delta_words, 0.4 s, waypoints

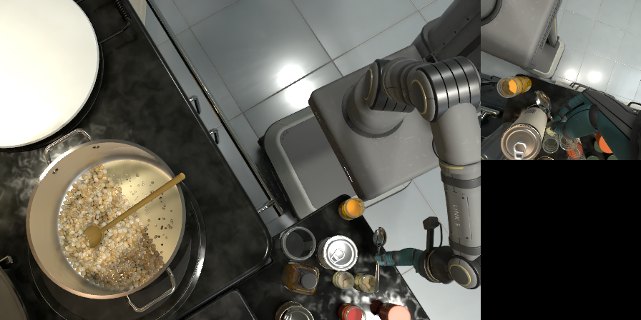R 291 1092 -3, -86 51 -1, 51 86 1, 0, tips 13 34 104, 18 45 105, 3 45 105. Camera 1209, 0 98 18, 100 0 0

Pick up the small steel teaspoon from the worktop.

R left 25 up 25 away 24 tipnear 9 cw 22 tipleft 13t501509497i499494498m500497498
